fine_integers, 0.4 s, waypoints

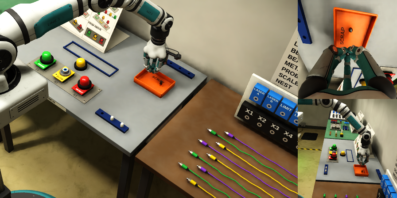R 739 -90 70, 0 0 -100, -73 68 0, 7, tips 0 -12 146, 12 -4 148, 7 10 146, -6 9 148, -10 -3 147. Base. Camera -356 -773 1214, 59 36 -72, 63 -77 13
73903,-9008,6980,12481,-28812,-60,727,0,-1228,14624,1180,-365,14752,707,952,14624,-637,867,14763,-1049,-330,14711,0,0,0

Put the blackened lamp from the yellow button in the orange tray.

73865,-9013,6348,12486,-28818,-31,0,0,-405,14178,-257,124,13944,-55,24,13963,302,-361,13860,330,137,13907,1,-2,-1
